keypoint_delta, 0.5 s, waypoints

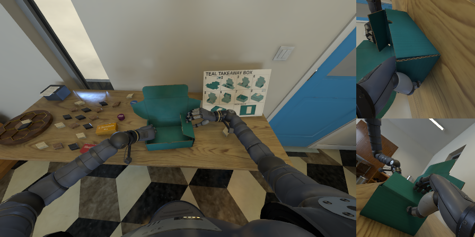R 71 516 413, -82 56 -8, -56 -83 -5, 50, tips 15 14 125, 21 79 126, 4 79 125, -12 80 122, -27 82 110. L -171 589 396, -15 71 68, -99 -6 -16, 4, tips 13 -36 123, 21 -54 124, 4 -55 124, -12 -55 121, -29 -54 109. Base. Head -6 49. Camera 615, 0 75 66, 100 0 0

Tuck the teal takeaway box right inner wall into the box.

R467495491549528526535565518t500501500i500490500m500492500r500492500l500495500 L498509502502498503494498502t506473488i499513495m501506498r500503499l500501500 B500500500
